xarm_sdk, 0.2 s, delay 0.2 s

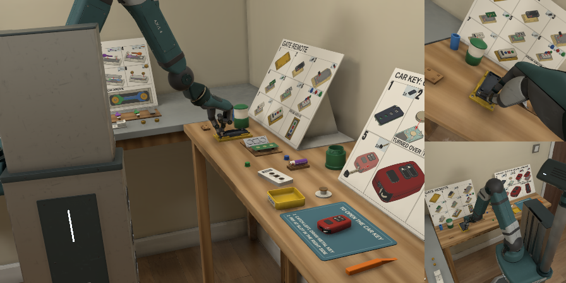R 259 -428 37, 23 -3 -97, 11 -99 6, 0, tips 15 40 125, 17 50 125, 7 44 65. Base. Camera -1242 -204 514, 94 -12 -32, -15 -99 -7
arm.set_servo_cartesian([259.4, -428.1, 36.6, 176.4, -13.0, 7.2])
arm.set_gripper_position(0)
arm.move_thumb(14.7, 39.9, 124.6)
arm.move_index(16.8, 50.1, 125.2)
arm.move_middle(6.6, 44.2, 64.9)
base.move(0.0, 0.0, 0.0)

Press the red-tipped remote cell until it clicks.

arm.set_servo_cartesian([259.0, -427.7, 22.2, 177.7, -12.6, 7.1])
arm.move_thumb(15.7, 48.9, 122.6)
arm.move_index(17.8, 43.1, 123.2)
arm.move_middle(6.6, 44.4, 66.1)
base.move(-0.1, 0.0, 0.0)
